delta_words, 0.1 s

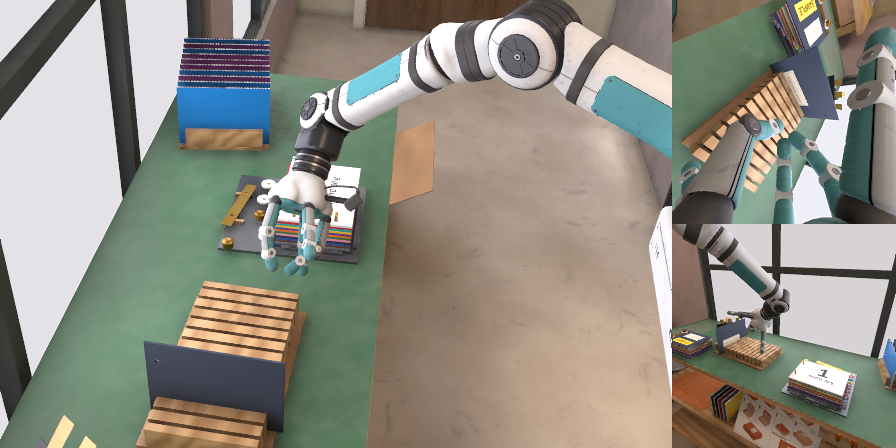R -35 896 1049, -25 65 -72, -97 -20 15, 12, tips 0 -14 146, 112 -36 130, 8 11 147, -8 12 146, -113 -37 129. Base. Camera 1076, 4 61 79, 100 -6 0

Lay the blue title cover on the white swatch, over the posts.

R left 18 up 6 near 36 tipaway 9 ccw 14 tipleft 4 open 1t500500500i501500498m500500500r500500500l500500500 B500500500
